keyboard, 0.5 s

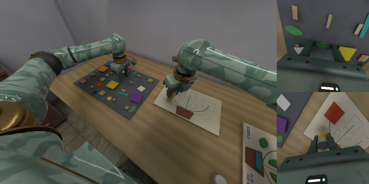R 161 338 288, 2 99 15, 95 -6 32, 29. L -99 394 468, 1 100 1, -56 1 -83, 61. Base. Head 32 49. Camera 413, 0 75 66, 100 0 0

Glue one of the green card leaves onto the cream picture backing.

R> r4 x10 L> r3 x14
